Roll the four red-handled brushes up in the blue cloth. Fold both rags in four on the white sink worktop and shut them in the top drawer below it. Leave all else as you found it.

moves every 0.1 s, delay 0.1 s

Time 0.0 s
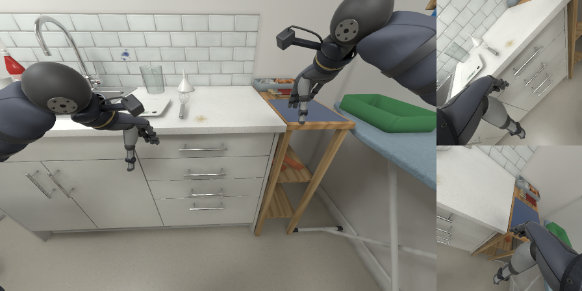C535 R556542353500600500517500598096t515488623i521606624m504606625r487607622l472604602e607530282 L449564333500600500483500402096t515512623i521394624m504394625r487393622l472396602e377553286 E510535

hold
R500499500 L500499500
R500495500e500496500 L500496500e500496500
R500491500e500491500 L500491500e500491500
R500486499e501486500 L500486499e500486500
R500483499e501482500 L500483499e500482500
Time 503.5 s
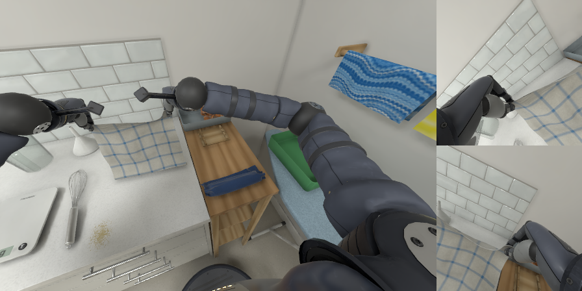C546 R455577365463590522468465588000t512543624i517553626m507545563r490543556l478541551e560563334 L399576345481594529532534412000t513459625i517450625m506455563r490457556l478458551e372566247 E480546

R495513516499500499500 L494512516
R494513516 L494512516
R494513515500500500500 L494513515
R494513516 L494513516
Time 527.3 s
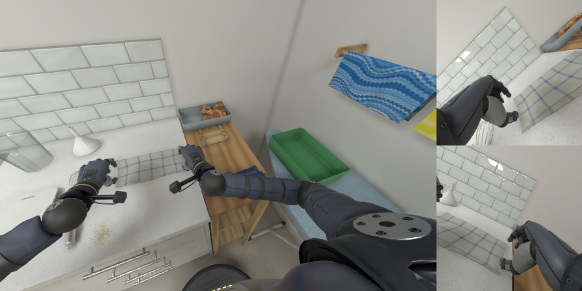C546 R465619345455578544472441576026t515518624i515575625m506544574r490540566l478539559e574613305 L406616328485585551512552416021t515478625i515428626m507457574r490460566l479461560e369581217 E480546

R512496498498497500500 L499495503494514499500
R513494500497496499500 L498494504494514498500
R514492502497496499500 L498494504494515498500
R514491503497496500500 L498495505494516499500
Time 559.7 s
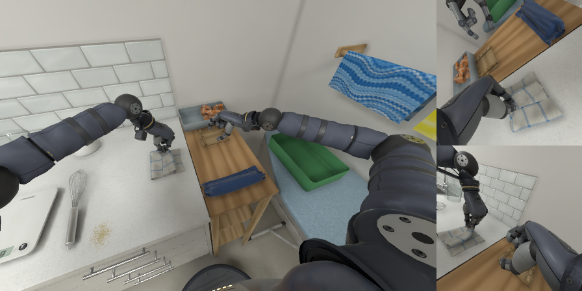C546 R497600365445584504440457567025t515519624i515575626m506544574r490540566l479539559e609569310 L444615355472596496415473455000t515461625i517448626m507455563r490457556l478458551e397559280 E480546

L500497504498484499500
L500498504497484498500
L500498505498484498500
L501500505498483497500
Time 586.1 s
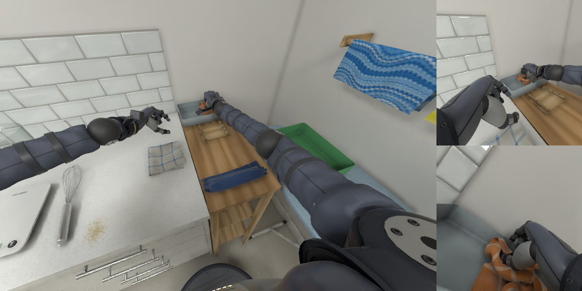C546 R484614444478576561474435572011t515528624i515565625m506544574r490540566l478539560e540581329 L450593367553577535513534407025t515481624i515425625m506457574r490460566l479461560e380556263 E480546

Re502502501 Le500502500
hold
L500500499
hold
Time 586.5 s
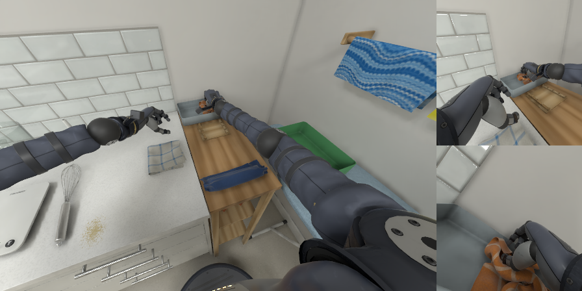C546 R484613445478576561474435572011t515528624i515565625m506544574r490540566l478539560e541581330 L450593367553577535513534407025t515481624i515425625m506457574r490460566l479461560e380556263 E480546

hold
hold
R500501501
R499501502
R499500503
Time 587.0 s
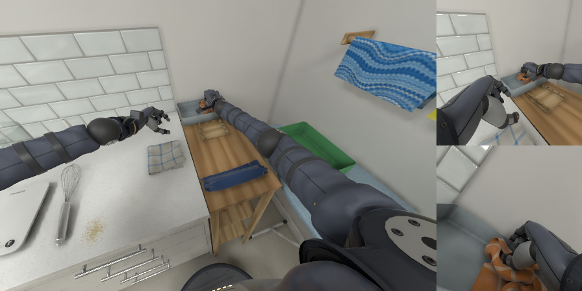C546 R484613445478576561474435572011t515528624i515565625m506544574r490540566l478539560e541581330 L450593367553577535513534407025t515481624i515425625m506457574r490460566l479461560e380556263 E480546

hold
R500500501501500500500 L500500500
hold
hold
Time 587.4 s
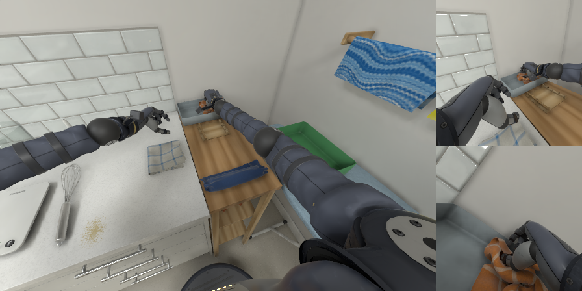C546 R484613446478576561474435571011t515528624i515565625m506544574r490540566l478539560e538580330 L450593367553577535513534407025t515481624i515425625m506457574r490460566l479461560e380556263 E480546

hold
R500499500t500505500i500495500
R500497501
Rt500505500i500495500
Rt500504500i500495500
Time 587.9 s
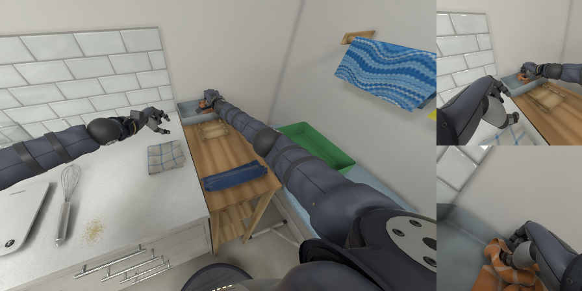C546 R483613446478576561474435571006t515532624i515562626m506543574r490540566l478539560e538580330 L450593367553577535513534407025t515481624i515425625m506457574r490460566l479461560e380556263 E480546

Rt500504500i500495500
Rt500504500i501494500
Rt500504500i501494500
Rt500504500i501494499
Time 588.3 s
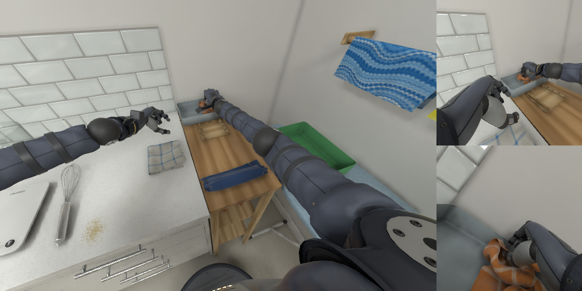C546 R483613446478576561474435571000t515536624i516556626m506543574r490540566l478539560e537579330 L450593367553577535513534407025t515481624i515425625m506457574r490460566l479461560e380556263 E480546

Rt500504500i501494499
Rt500505500i501494499
Rt500507500
Rt500508499
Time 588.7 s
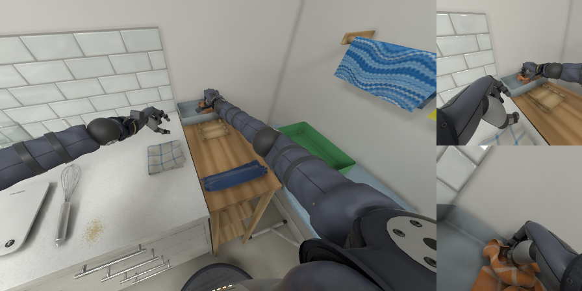C546 R483612446478576561474435571000t515538625i517553626m506543574r490540566l478539560e537579330 L450593367553577535513534407025t515481624i515425625m506457574r490460566l479461560e380556263 E480546

Rt501512496i501490497r500500499l501500499
Rt502520492i503481492m500500497r500500497l501500497
Rt503527488i505474488
Rm500500497r500500497l501500497
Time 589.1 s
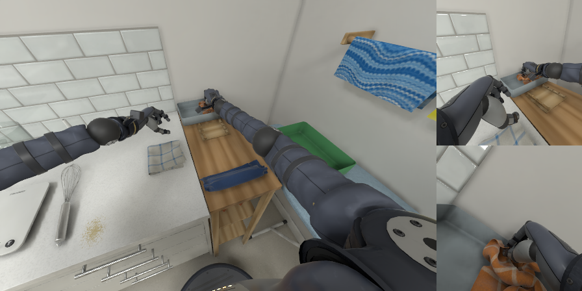C546 R483612446478576561474435571000t514540625i517552626m506544572r490540564l479539558e537579330 L450593367553577535513534407025t515481624i515425625m506457574r490460566l479461560e380556263 E480546

Rm500500497r500500497l501500497
Rm500500497r500500497
R500499500m500500497r500500497l500500498
R501494499m500500497r500501497l500500498
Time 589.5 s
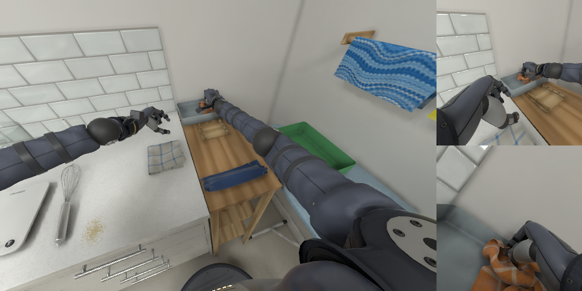C546 R483613446478576561474435571000t514540625i517551626m506544568r490540560l479539554e537579330 L450593367553577535513534407025t515481624i515425625m506457574r490460566l479461560e380556263 E480546

R502489496m500500497l500501498
R502487494m500500497r500501498
R502485494499500500500m500500497l500501499
R502483493m500501498r499501499l500501499
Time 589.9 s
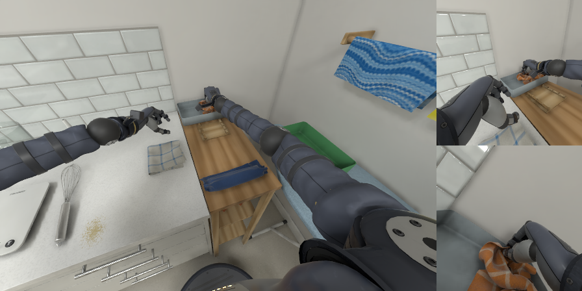C546 R484608444478576561474435571000t514540625i517551626m506544565r490541558l479540552e543580330 L450593367553577535513534407025t515481624i515425625m506457574r490460566l479461560e380556263 E480546

R502481493499499499500
R503481492498499499500r500501499l500501499
R503480492r500501499
R503483492498500500500r500501499
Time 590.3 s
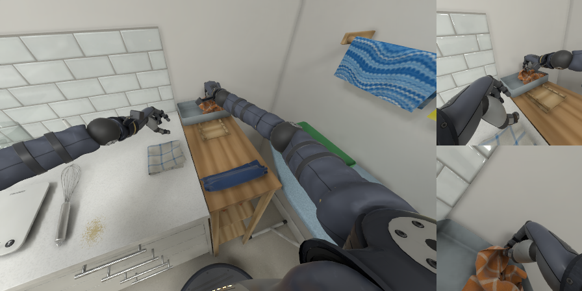C546 R485600441478577560473437572000t514540625i517551626m506545563r490542557l478541551e551577332 L450593367553577535513534407025t515481624i515425625m506457574r490460566l479461560e380556263 E480546

R502484493r500501499
R502486494499500499500
R501489495
R501493497499500500500
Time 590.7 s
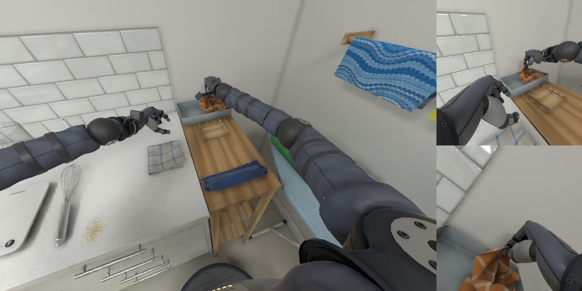C546 R486593438479578558473438574000t514540625i517551626m506545563r490543556l478541551e557574333 L450593367553577535513534407025t515481624i515425625m506457574r490460566l479461560e380556263 E480546

hold
hold
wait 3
R500497500 L500497500
R500491500e501491500 L500491500e500492500
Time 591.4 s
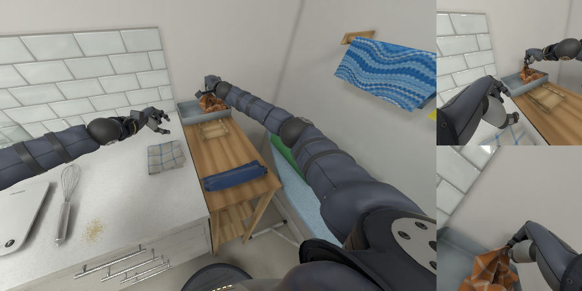C546 R486593438479579558473438574000t514540625i517551626m506545563r490543556l478541551e558573333 L450593367553577535513534407025t515481624i515425625m506457574r490460566l479461560e380556263 E480546

R500483499e501484500 L500483500e500484500
R501476499e501478500 L500476499e500478500
R501476499e500477500 L500475499e500476500
R500476500e500477500 L500476499e500476500
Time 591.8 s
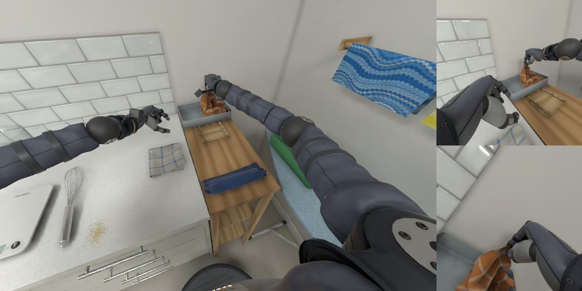C546 R486591438479579558473438574000t514540625i517551626m506545563r490543556l478541551e558572333 L450591367553577535513534407025t515481624i515425625m506457574r490460566l479461560e380555263 E480546

R500479500e500479500 L500480500e500479500
R500480500e500479500 L500480500e500479500
R500479500e500479500 L500479500e500479500
R500480500e500480500 L500480500e500480500
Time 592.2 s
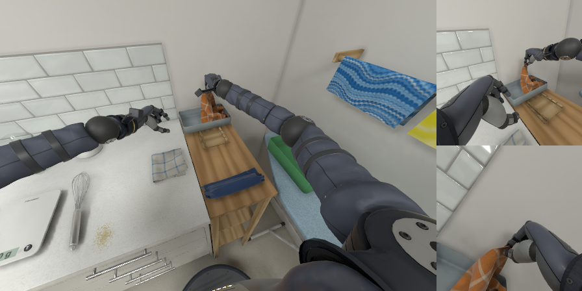C546 R486591438479579558473439574000t514540625i517551626m506545563r490543556l478541551e558572333 L450591367553577535513534407025t515481624i515425625m506457574r490460566l479461560e380555263 E480546

R500485499e499484499 L500485500e500485500
Re499491499 Le499492501
hold
hold
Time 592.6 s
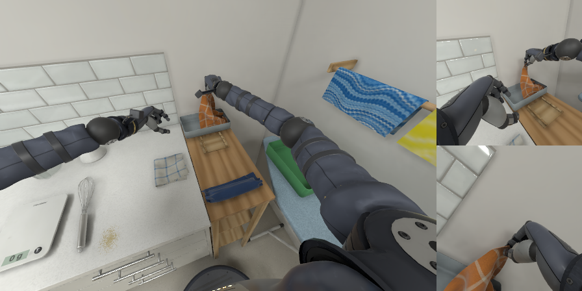C546 R486593438479579558473438574000t514540625i517551626m506545563r490543556l478541551e558573333 L450593367553577535513534407025t515481624i515425625m506457574r490460566l479461560e380556263 E480546

hold
R500498500
hold
hold
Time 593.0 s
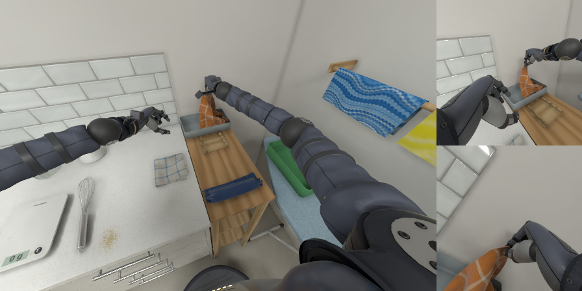C546 R486593438479579558473439574000t514540625i517551626m506545563r490543556l478541551e558573332 L450593367553577535513534407025t515481624i515425625m506457574r490460566l479461560e380556263 E480546

hold
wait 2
R501491499 L499497499500499498500
R501483498501501499500 L497494498500499497500
R502478497 L496494498500498497500
